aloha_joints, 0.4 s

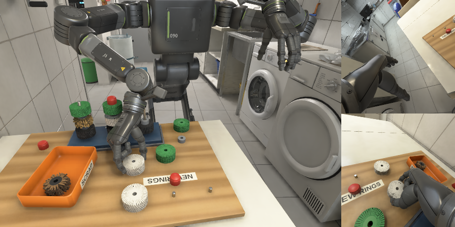R joints 92 40 -115 89 42 -64 133, 611 -267 37, 28 20 -94, 57 -82 0, 32, tips 15 14 124, 15 79 125, 6 43 67, -10 40 60, -21 40 54. L joints 82 47 -57 119 59 -99 60, 481 184 259, 0 0 -100, -100 0 0, 96, tips 15 12 123, 21 -106 124, 4 -106 125, -13 -107 122, -28 -104 102. Torso joints 251. Base. Camera 1025 -252 421, -85 18 -49, 20 98 1
[1.424, 0.817, -0.992, 2.080, 1.025, -1.727, 1.046, 1.00, 0.015, 0.012, 0.123, 0.021, -0.106, 0.124, 0.004, -0.106, 0.125, -0.013, -0.107, 0.122, -0.028, -0.104, 0.102, 1.611, 0.703, -2.004, 1.559, 0.738, -1.126, 2.316, 0.33, 0.015, 0.014, 0.124, 0.015, 0.079, 0.125, 0.006, 0.043, 0.067, -0.010, 0.040, 0.060, -0.021, 0.040, 0.054, 0.251, 0.000, 0.000, 0.000]

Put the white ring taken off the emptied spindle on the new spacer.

[1.425, 0.818, -0.991, 2.080, 1.026, -1.728, 1.047, 1.00, 0.015, 0.012, 0.123, 0.021, -0.106, 0.124, 0.004, -0.106, 0.125, -0.013, -0.107, 0.122, -0.028, -0.104, 0.102, 1.742, 0.757, -1.994, 1.688, 0.825, -1.219, 2.276, 0.18, 0.016, 0.029, 0.122, 0.016, 0.064, 0.123, 0.006, 0.043, 0.064, -0.010, 0.040, 0.058, -0.021, 0.041, 0.052, 0.251, 0.000, 0.000, 0.000]
